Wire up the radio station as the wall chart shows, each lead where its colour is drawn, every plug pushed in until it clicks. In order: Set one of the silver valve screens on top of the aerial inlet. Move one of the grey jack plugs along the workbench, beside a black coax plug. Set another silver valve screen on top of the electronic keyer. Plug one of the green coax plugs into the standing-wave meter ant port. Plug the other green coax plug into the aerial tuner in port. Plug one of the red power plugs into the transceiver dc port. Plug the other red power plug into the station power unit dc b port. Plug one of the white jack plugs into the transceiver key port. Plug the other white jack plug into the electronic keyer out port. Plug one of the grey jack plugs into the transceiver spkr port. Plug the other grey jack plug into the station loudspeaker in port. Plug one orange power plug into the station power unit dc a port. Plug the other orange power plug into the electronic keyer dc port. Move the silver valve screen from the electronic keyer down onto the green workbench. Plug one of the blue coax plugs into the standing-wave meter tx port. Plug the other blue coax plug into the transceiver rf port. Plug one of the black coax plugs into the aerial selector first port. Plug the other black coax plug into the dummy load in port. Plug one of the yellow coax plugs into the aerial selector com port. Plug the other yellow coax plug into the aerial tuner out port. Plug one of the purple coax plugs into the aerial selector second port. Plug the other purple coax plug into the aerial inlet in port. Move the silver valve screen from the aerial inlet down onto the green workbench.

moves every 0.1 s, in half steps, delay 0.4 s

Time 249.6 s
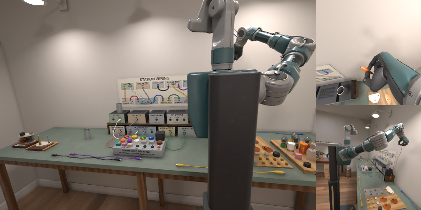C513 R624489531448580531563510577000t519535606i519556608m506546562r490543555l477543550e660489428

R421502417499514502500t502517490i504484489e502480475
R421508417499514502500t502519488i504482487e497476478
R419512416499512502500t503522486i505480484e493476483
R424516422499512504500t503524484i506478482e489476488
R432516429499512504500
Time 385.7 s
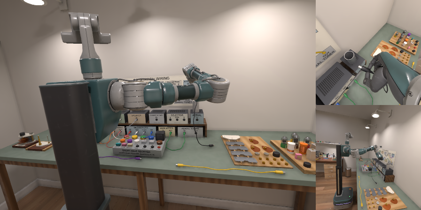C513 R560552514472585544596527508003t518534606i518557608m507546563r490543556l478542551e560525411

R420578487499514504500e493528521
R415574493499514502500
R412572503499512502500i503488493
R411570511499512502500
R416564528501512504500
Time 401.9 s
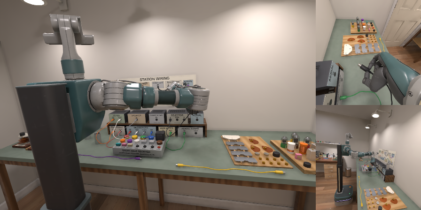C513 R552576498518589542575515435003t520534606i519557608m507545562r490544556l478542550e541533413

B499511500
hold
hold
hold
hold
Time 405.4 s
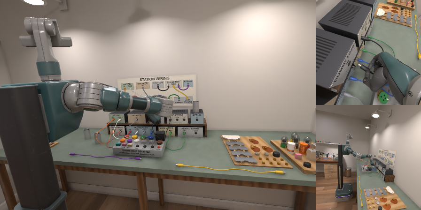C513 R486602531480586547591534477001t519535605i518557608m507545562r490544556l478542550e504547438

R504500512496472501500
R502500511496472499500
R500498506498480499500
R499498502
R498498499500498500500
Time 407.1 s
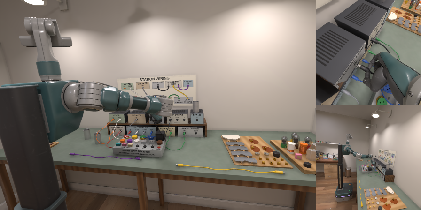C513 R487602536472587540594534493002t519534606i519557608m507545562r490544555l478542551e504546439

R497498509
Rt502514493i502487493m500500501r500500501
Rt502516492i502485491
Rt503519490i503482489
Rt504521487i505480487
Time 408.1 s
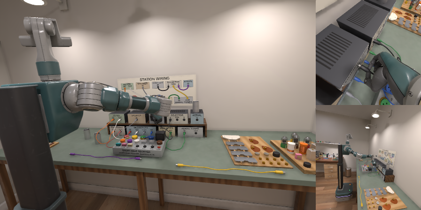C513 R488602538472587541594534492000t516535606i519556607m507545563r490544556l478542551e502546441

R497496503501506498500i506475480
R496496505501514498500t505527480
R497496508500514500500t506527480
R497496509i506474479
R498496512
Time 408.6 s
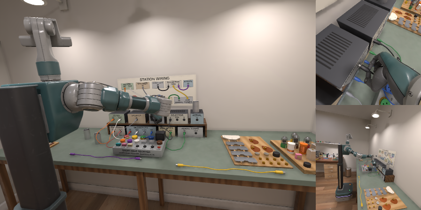C513 R488602538472587541594534492000t516536606i519556608m507545563r490544556l478542551e502546442

R497494514
R497494516
R496492518
R495492520
R495492521
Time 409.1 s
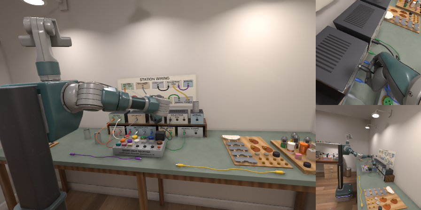C513 R488602539475587542593533485000t514537605i519556607m507545563r490544556l478542551e500547444

R495492521
hold
hold
R494492523
R493492527
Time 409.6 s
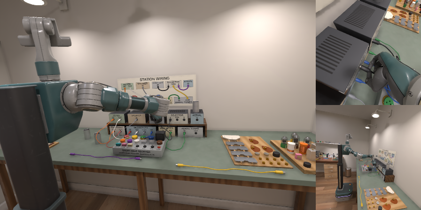C513 R488602540476587542593533484000t513537605i519557607m507545563r490544556l478542551e499547445

hold
hold
hold
R497492509t508523485i506475483m500500501r500499500l501499500e504490499
R502496501t506512494i503487492m500499505r500500503l500499501
R502496501t504496500i500503499m500499509r500499505l501497505
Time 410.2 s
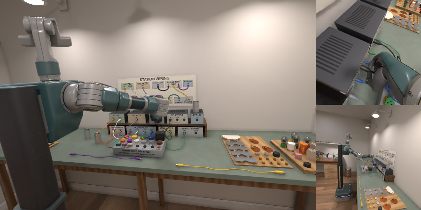C513 R488602541476587542593533484000t513538605i519557607m507545563r490544556l478542551e499547446

Rt503490502i499510500m499501507r500498506l501498505
Rt504489503i499511501m499500506
Rt503491502i499509501r500500502
Rt501498499i500502500m500499503r500500502l500500502
Ri500499500
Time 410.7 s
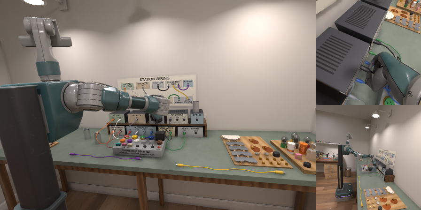C513 R488602541475587543593534485001t514535605i518559607m507544569r490542560l478540554e500546445

Rt499502499i500498500r500500502l500500502
Rr500500502l500500502
Rr500499501
R499500497r500499501
hold
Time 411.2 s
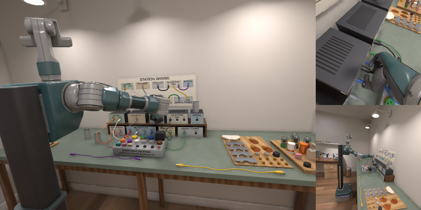C513 R489601541475587542593534485014t518526606i518568608m506543574r490541564l478539558e500546445

R499498496l501500500
hold
hold
R511484476501494498500t500499500
R524470451501486496500
R538470422502474494500
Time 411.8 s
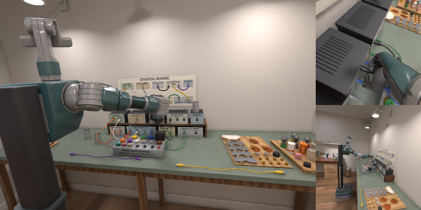C513 R489602541475587542593534485013t517527606i517567608m506543574r490540566l478539559e500546444

R541480408501466492500
R543490403501462492500
R543496403503460492500
R543498403503460491500
R543498403503460491500
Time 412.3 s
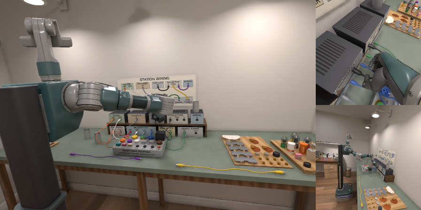C513 R493598532473587541595531495014t517527606i517567608m506543574r490540566l479539559e507543434

R541500402505460493500
R543502401505460493500
R543502401505460493500
R543502403506460494500
R540512404506460494500
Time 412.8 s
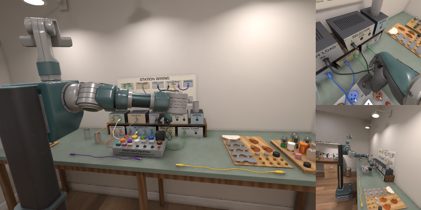C513 R505596507468589533593523528014t517526606i517567608m506543574r490540566l479539559e517534404

R539522408506460494500e482452430
R534528423506466496500
R526526437505472498500
R522526444505474498500
R521526448505476498500e492504474
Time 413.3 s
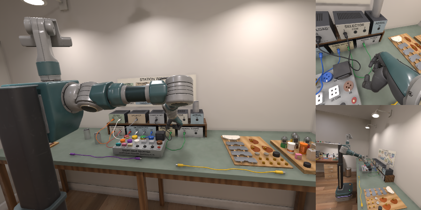C513 R516598482463590525578516560014t517526606i517567608m506543574r490540566l479539559e516518378

R520528450505476498500e493526472
R517528453505474498500e494536475
R519534447505472498500e493542472
R522538438507468498500
R527544431510464497500
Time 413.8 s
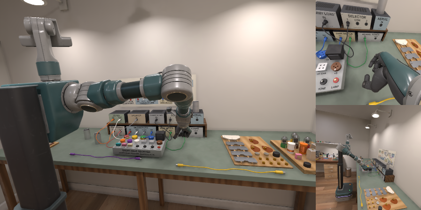C513 R524605465460590519561510578014t517526606i517567608m506543574r490540566l479539559e513513369

R530546428510464497500
R528544432509466499500e496548499
R522534444507472498500e499540504
R515524459504478499500e501532509
R506512477
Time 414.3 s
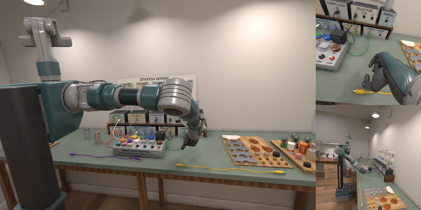C513 R531614450457589514540505592014t517526606i517567608m506543574r490540566l479539559e511523362

hold
hold
hold
hold
hold
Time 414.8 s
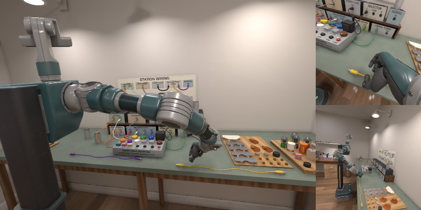C513 R537622437455589510520499598014t517526606i517567608m506543574r490540566l479539559e510532362

R497498501
R497498503
hold
R496498501
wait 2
Re498510499
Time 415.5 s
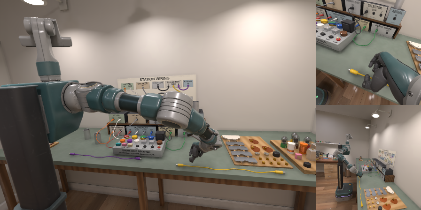C513 R537622438455589509520500598014t517526606i517567608m506543574r490540566l479539559e510532362

Re494520494
Re489528488
Re491530490
Re489532490
R484506503e487534489
R467520503e477552481
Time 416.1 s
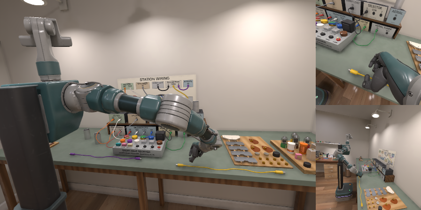C513 R537622438455589509520499598014t517526606i517567608m506543574r490540566l479539559e510534361

R458532506e452596473
R454538509e440620479
R461540509498502499500e441610492
R470540506e452586504
R482534504e462568512
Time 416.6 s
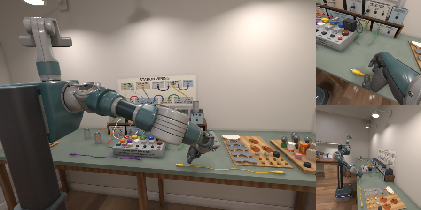C513 R532626438455589509520499598014t517526606i517567608m506543574r490540566l479539559e503548355

R489528502e474550514
R493518502e485530512
hold
hold
Ri500501500
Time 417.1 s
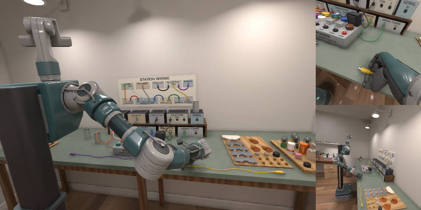C513 R526635440456589509521500598014t517526606i517567608m506543574r490540566l479539559e492567354

hold
hold
hold
R498502499
Rt500499501i499500500
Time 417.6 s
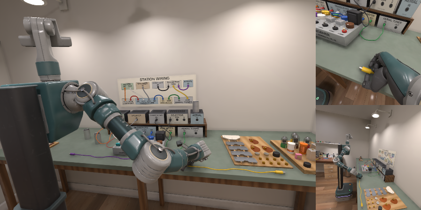C513 R526636440456589509520500598014t517527606i518568608m506543575r490540566l479539559e490570355

Rt500504500i500495500
hold
Rt500504500
Ri501495500
Rt500502500
Ri501495500
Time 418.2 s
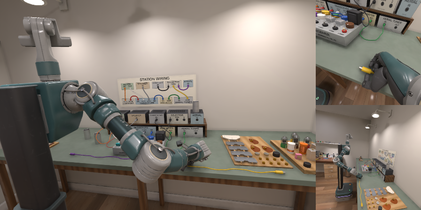C513 R526636440456589509520500598013t518527606i517567608m506543575r490540566l479539559e490570355

Rt499503500i500495500
Rt499499500i499500500
Rt500509496i501492495m500500498r500500499l500500499
Rt502518490i504484489m500500497r500500497l500500497
Rt503525485i505478484m500500497
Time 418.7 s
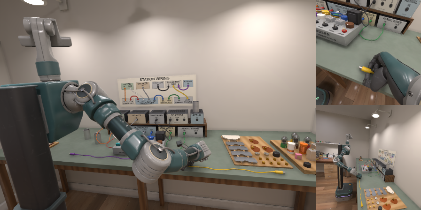C513 R526636440456589509521500598005t518532606i519559608m506543574r490540566l479539559e490570355

Rt503522487i505480486m500500497r500500497l501500497
R497500501t502519490i504482489m500500497r500500497l501501498
Rt502514493i503486492m500500497l501501498
R497502501t501511495i502488494m500500497r500500497l500500498
Rt502514493i503485492m500500497l500500498
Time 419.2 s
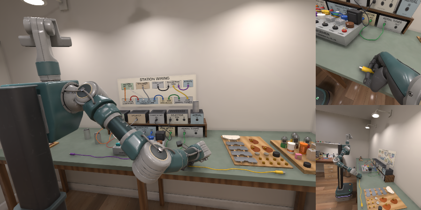C513 R526637440456589509521500598001t518534605i519558606m506543572r490540563l479539557e490570355

Rt502517491i504483490m500500497r500501497l500500498
Rt502519489i504481488m500500497l500501498
Rt503522487i505479486m500500497r499501498
Rt503524485i505477484m500501498r499501498l500501499
Rl500501499
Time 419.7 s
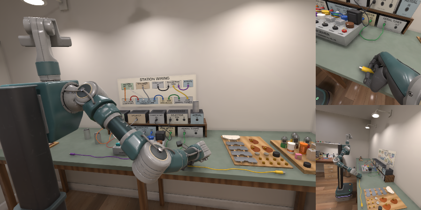C513 R526636440456589509521500598001t518534605i518558607m506544567r491540559l479540554e490570355

Rm500501499r500501499
Rr500502499
hold
hold
hold
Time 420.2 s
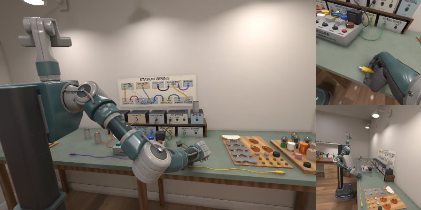C513 R526636440456589509521500598001t518535605i519558607m506545563r490543556l478542551e490570356

R497478501
R497454501500502500500
R497428503500504500500t504522486i505478485
R493414502498508499500t503518489i504482488m500501499r500500499l500501499
R490400503497510501500t502514492i503485491m500501498r500501498
R489392507497512501500t501512494i502488493r500501499e504460472
R488388511497512501500t502514492i503485491m501500500e504464478
R485390514497512501500t502517490i503483489m500499501r500500501e504466482
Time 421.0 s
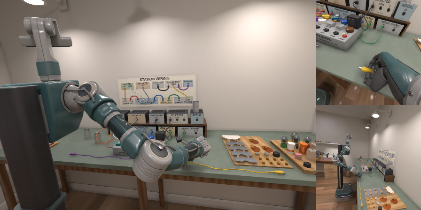C513 R526629440456589510522500598001t518535606i519558607m506545563r490543556l478542551e491567352

R482392515497512501500t503520488i502481487l500499501e508466488
R481392517497512501500t503522486i504479485m500500501e511470493
R480392521497512501500t504524484i505477483e515472501
R479392522497512501500e518476509
R478394526497512501500
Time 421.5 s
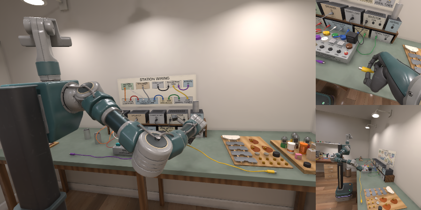C513 R523602442457589512532502595002t518534606i519558608m507545561r490544555l478543550e492556345

R475394527497512501500
R476396532499512504500e531472526
R476396532499512504500e533476533
R477396534500512506500e537474540
R476398538502512507500e537470540
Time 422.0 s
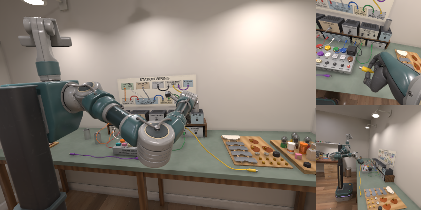C513 R518574447458590515542505591002t518535605i519558607m507545562r490544555l478542551e495549345

R475400540503512510500e538468549
R475400542503512510500t503522486i505478484e538466556
R476400543503512510500t503518489i504482488m500500499r499500499l500501499
R478400545503512510500t502514492i503485491m500501498
R477402547503512510500t501510495i502489494m500500499
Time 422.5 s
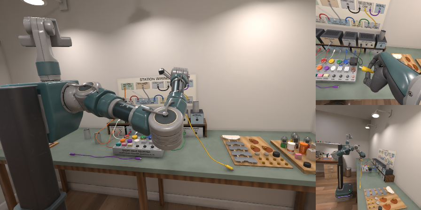C513 R513548456456588519551507586001t518535605i519558607m507545562r490544555l478542551e504541353

R476402549505514510500t501510495
R478404551504514508500t502512494i503487492m500499501l501499500
R479404554504512508500t502515492i503485491r500500501l501499501
R479406554502512505500t503517490i504483489m500500501
R481410555502512505500t503520488i505481486
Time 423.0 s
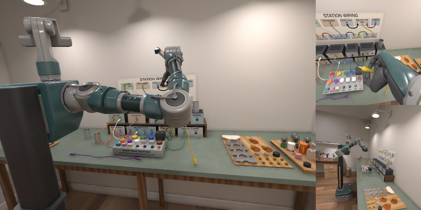C513 R507523468451583526559510580002t518535606i518558608m507546561r489544555l477543550e513530369

R483416549501512503500t503522486i505479484
R485426543501510503500t503524485i505477483e497446563
R488442534499508502500e495456545
R489458524500506500500
R493478513500504500500
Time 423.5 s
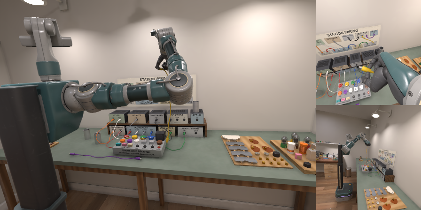C513 R502499482450580534567512573002t518534605i518558607m507545562r489544556l478542551e518516389

Rt503522485i504479484
Rt503518489i504482488m500500499r500500499l500500499
R497498497t502514492i503485491m500501498r500501498l500501499
Rt501510495i502489494m500500499
Rr500500499
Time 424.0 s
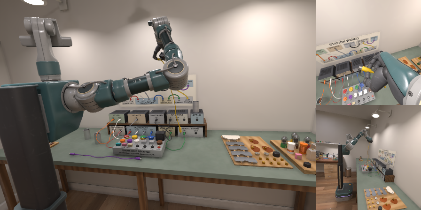C513 R500486491451579537572513569002t518535606i519557607m507545562r489544556l478542551e517506401

Rm500499501r500499501l501499501
B500498500
B500494500
B500487500
B501479500
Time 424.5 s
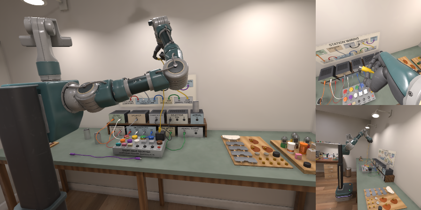C513 R500485491451579537572513568002t518534606i519558608m507546561r490544554l477543550e517506401

B501471500
B501465500
B501460500
B502457499
B502454499
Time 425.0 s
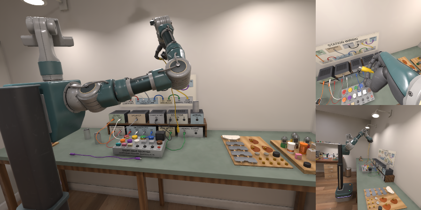C513 R506485490451579537572513568002t518534606i520558608m507545562r490543556l478542551e524506399

B502453500
B501452500
B501453500
B501454500
B502457500
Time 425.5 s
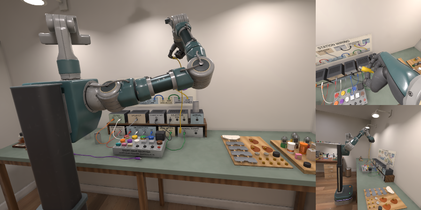C513 R525486487451579537572513568002t518534606i520558608m507545562r490543556l478542551e541506396

B501461500
B501467499
B501473500
B501479500
B500486500
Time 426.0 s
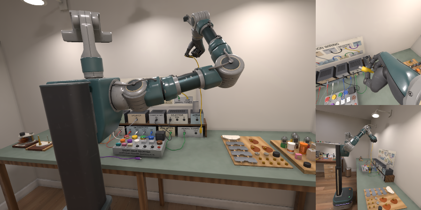C513 R549486483451579537572513568002t518534606i520558608m507545562r490543556l478542551e565506393

B500493500
Rt502510495i501488492m500500501
R494498498
hold
hold
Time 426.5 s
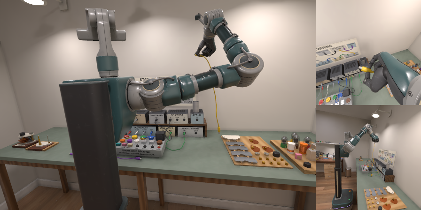C513 R562486481451579537572513568002t518534606i520558608m507545562r490543556l478542551e578506391

hold
hold
hold
hold
hold
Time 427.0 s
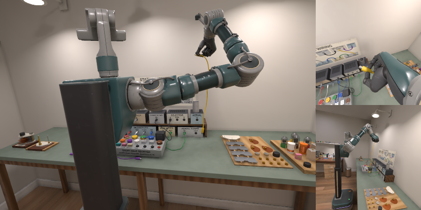C513 R562486481451579537572513568002t519534606i519558607m507545563r490543556l478542551e578506391

hold
hold
hold
hold
hold
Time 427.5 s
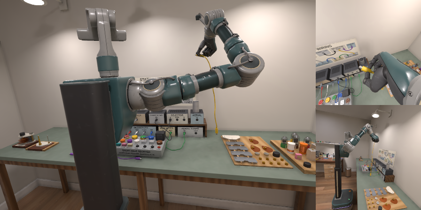C513 R562486481451579537572513568002t519534606i519558607m507545563r490543556l478542551e578506391

hold
R495504520500504500500
R494510542499506502500
R492518569499510502500
R494526583499512502500
